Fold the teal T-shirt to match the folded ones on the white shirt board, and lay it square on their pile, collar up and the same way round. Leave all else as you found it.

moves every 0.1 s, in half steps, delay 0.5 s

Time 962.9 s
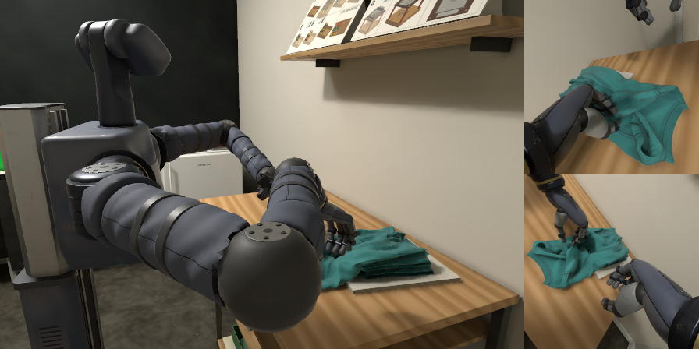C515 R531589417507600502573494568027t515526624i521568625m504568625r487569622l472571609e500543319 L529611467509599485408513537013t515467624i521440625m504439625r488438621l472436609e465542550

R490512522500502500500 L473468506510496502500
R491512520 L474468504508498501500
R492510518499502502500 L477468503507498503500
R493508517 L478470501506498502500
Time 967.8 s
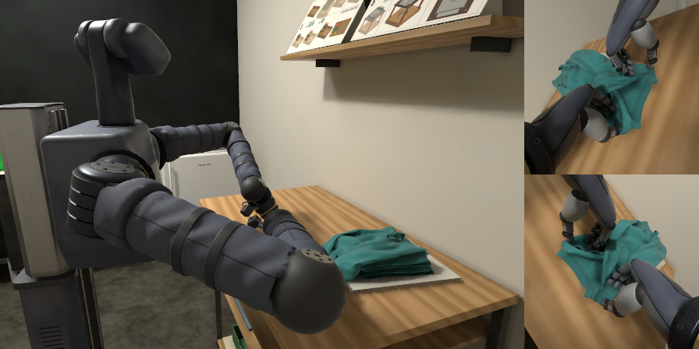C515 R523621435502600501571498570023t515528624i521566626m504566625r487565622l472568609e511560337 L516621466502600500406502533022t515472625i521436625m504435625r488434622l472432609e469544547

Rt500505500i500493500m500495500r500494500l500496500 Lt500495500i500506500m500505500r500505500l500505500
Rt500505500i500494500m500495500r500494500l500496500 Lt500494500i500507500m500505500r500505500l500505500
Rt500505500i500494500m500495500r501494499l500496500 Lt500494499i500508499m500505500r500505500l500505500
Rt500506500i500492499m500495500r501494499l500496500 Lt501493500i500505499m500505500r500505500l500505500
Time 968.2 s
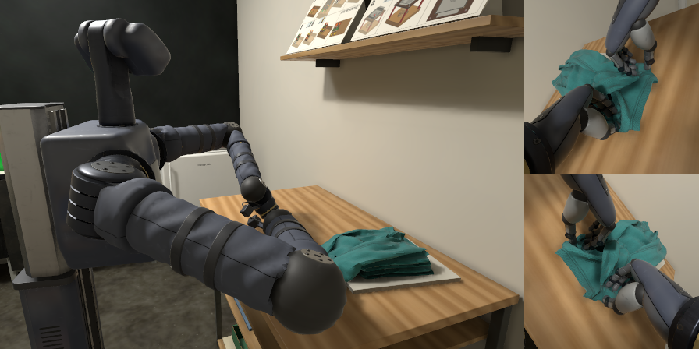C515 R523621436502600501571498570013t515532624i521560626m504561625r487559622l472562609e511560337 L516621466502600500406502533012t515467625i521440626m504440625r488440622l473438609e469544547

Rt500506500i500492498m500495500l500496500 Lt501493500i500502499m500505500r500505500l500505500
Rt500507499m500494499l500495500 Lt501492500m500506500r500505500l500505500
Rt500503499i499497499m500493499l501495500 Lt501491499r500504500
Rt501513496i498492497m500496498l501495500 Lt502480492i499514496m501507497
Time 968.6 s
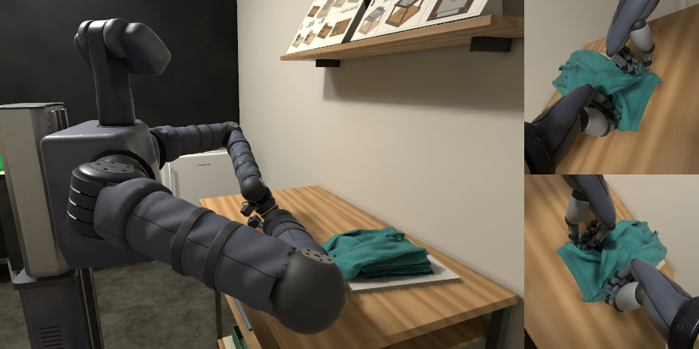C515 R523621436502600501571498570004t515536625i521554626m504555626r487551622l472558609e511560337 L516621466502600500406502533002t514463625i521444627m504446625r488446622l472444609e469544547

Rt503529488i498484493m501493495 Lt504464483i498524491m501510494
Rt505543478i497477489m501489493 Lt506456475i497530487m501512493
Rt506546475i496476488m501487493
Ri494481490m502488494 Lt507457476
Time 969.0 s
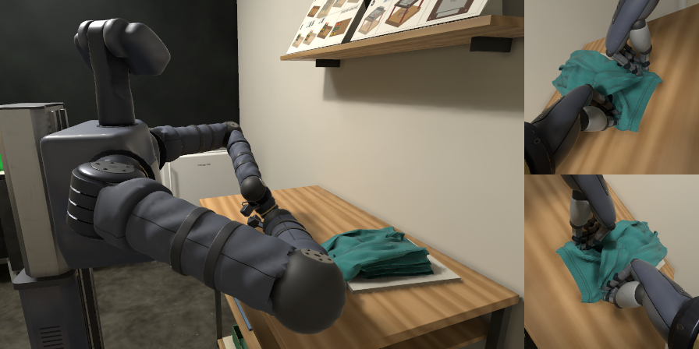C515 R523621436502600501571498570001t515536626i522552626m504552626r488547621l472552609e511560337 L516621466502600500406502533000t515460626i521443627m504451627r487452622l472450609e469544547

Ri496479489
R501502498 L500502500
R499496497t508542476m501486493 L497496501i496529486
R496488498 L496490500
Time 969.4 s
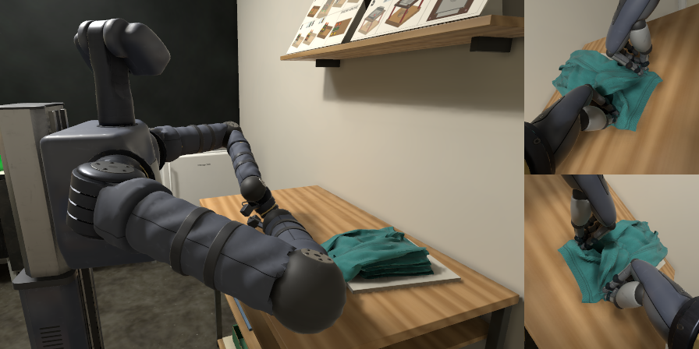C515 R523621436502600501571498571000t512540625i522548625m501551625r488547621l473549609e511560338 L516621466502600500406502533000t514456625i522445627m505455624r487453622l472451609e469544547

R494482498 L496484500
R494476498 L494478499
R492474499 L491476500
R490476498 L491476500
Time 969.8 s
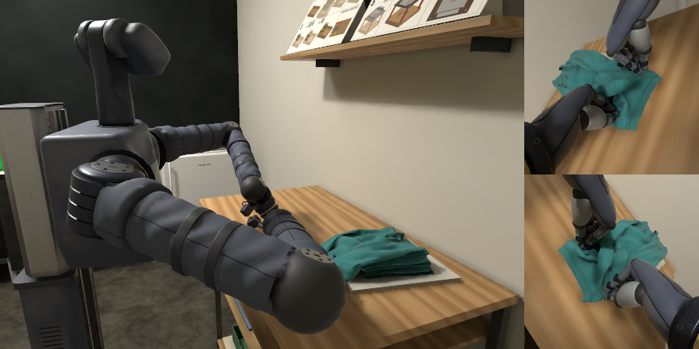C515 R523621435501600501571498570000t512541625i522549625m505553626r488547621l473549609e511560337 L515620466502600500406502533000t515455625i522445627m505455624r487453622l472451609e469543547

R488478497499500497500 L491478500501500498500
R488476497e502484494 L489478500502500496500
R489476495502500496500e500484496 L487478499502500496500
R486478496 L487478499
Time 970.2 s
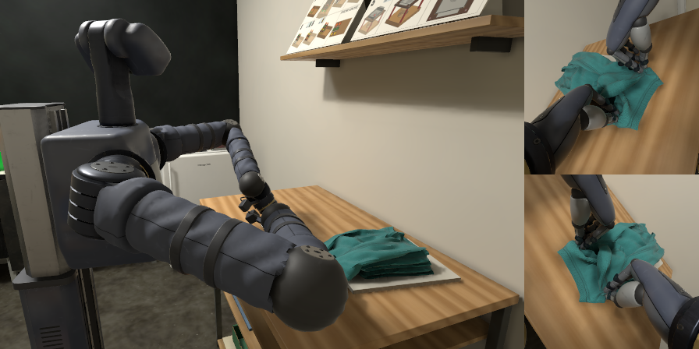C515 R522616435501600501571498570000t512541625i521549625m506554627r488547621l473549609e511558336 L514616466502600500406502533000t515455625i523444627m505455624r487453622l472451609e468541548

R485480495501500498500 L486480498501500498500
R486484496499500497500 L485484500502500496500e495488502
R486486496499500497500 L487486499
R486488496501500498500 L489488500501500498500
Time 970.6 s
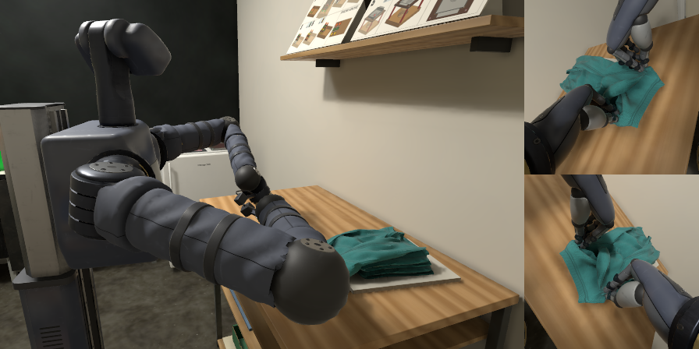C515 R519611434504600501571496570000t512541625i521549625m506554627r488547621l473549609e511555336 L512611466504600501406503533000t515455625i523444627m505455624r487453622l472451609e467539549

R491490496501500498500 L490488498
R493494497 L492494499
hold
hold
